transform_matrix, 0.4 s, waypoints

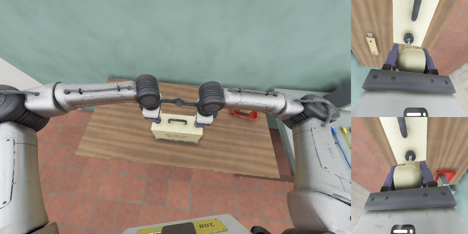R 407 -139 257, 0 0 -100, 98 -22 0, 47. L 450 54 263, 0 0 -100, -98 22 0, 47. Base. Head -7 66. Camera 219 -7 734, 41 -5 -91, -11 -99 0
right matrix: 0.217 0.976 -0.002 0.407 0.976 -0.217 -0.001 -0.139 -0.002 -0.001 -1.000 0.257; gripper: 0.047
left matrix: -0.218 -0.976 0.003 0.450 -0.976 0.218 0.005 0.054 -0.005 -0.002 -1.000 0.263; gripper: 0.047
base: 0.000 0.000 0.000
head: -0.115 1.151

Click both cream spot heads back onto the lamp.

right matrix: 0.217 0.976 -0.001 0.407 0.976 -0.217 -0.002 -0.139 -0.002 -0.001 -1.000 0.255; gripper: 0.037
left matrix: -0.218 -0.976 0.003 0.451 -0.976 0.218 -0.003 0.056 0.002 -0.003 -1.000 0.256; gripper: 0.037
